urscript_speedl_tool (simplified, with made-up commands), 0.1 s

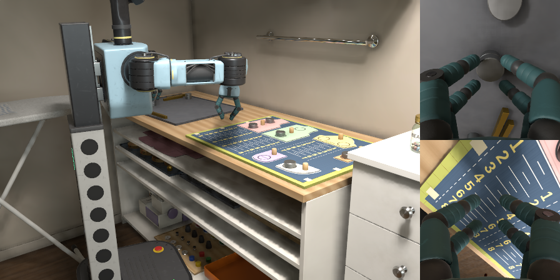R 55 419 1619, -12 99 1, 99 12 -7, 22, tips 19 -19 131, 19 19 131, -19 19 131, -19 -19 131. L -331 455 2201, 0 100 -1, -76 0 65, 24, tips 18 20 131, 19 -20 131, -19 -20 131, -19 20 131. Base. Camera 506, -1 31 95, 100 4 0

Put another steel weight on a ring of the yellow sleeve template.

right: speedl(in_tool([0.000, 0.000, 0.000, 0.00, 0.00, 0.00]), a=5)
right: rq_move(205)
right: set_thumb([0.000, 0.000, 0.000])
right: set_index([0.000, 0.000, 0.000])
right: set_middle([0.000, 0.000, 0.000])
right: set_ring([0.000, 0.000, 0.000])
left: speedl(in_tool([0.002, -0.004, 0.022, 0.00, 0.00, 0.00]), a=5)
left: rq_move(217)
left: set_thumb([0.000, -0.018, 0.000])
left: set_index([0.000, 0.012, -0.001])
left: set_middle([0.000, 0.011, -0.001])
left: set_ring([0.000, -0.015, -0.001])
set_base([0.000, 0.000, 0.00])
